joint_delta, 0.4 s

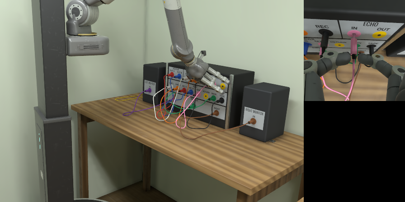R joints 46 51 17 116 -43 -31 101, 646 -193 234, 71 14 -69, 21 -98 1, 12, tips 0 -19 158, 30 121 160, 0 16 160, -30 120 161. Torso joints 988. Camera -419 -1528 599, 47 84 -27, 88 -48 3

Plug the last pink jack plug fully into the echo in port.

R515511498507483488497499t500500500i500504496m500500500r500504497
